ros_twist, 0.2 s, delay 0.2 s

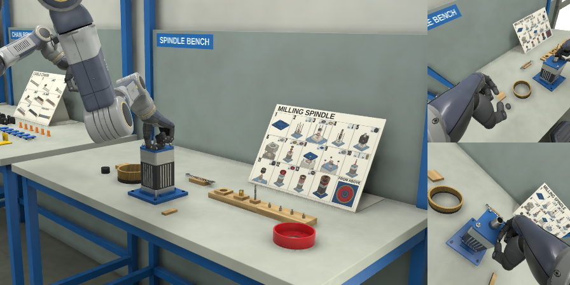R 481 -33 1011, 0 0 -100, 99 12 0, 0, tips 17 35 107, 18 58 109, 6 43 74, -10 41 66, -22 39 60. L 462 352 1153, -8 -33 -94, -97 25 -1, 8, tips 18 -30 106, 18 -64 108, 6 -43 74, -10 -40 66, -21 -39 59. Base. Camera -478 -1222 1382, 70 68 -22, 70 -71 1

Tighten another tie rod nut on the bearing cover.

right_twist: {linear: {x: -0.001, y: 0.004, z: 0.000}, angular: {x: -0.01, y: 0.00, z: -0.06}}
right_gripper: {position: 0.000}
right_thumb: {thumb_x: 0.002, thumb_y: -0.004, thumb_z: 0.008}
right_index: {index_x: 0.000, index_y: 0.000, index_z: 0.000}
right_middle: {middle_x: 0.000, middle_y: 0.000, middle_z: -0.006}
right_ring: {ring_x: 0.000, ring_y: 0.000, ring_z: 0.000}
right_little: {little_x: 0.000, little_y: 0.000, little_z: 0.000}
left_twist: {linear: {x: 0.000, y: 0.002, z: 0.000}, angular: {x: 0.00, y: 0.00, z: 0.00}}
left_gripper: {position: 0.009}
left_thumb: {thumb_x: 0.000, thumb_y: 0.000, thumb_z: 0.000}
left_index: {index_x: 0.000, index_y: 0.000, index_z: 0.000}
left_middle: {middle_x: 0.000, middle_y: 0.000, middle_z: 0.000}
left_ring: {ring_x: 0.000, ring_y: 0.000, ring_z: 0.000}
left_little: {little_x: 0.000, little_y: 0.000, little_z: 0.000}
cmd_vel: {linear: {x: 0.000, y: 0.000}, angular: {z: 0.00}}
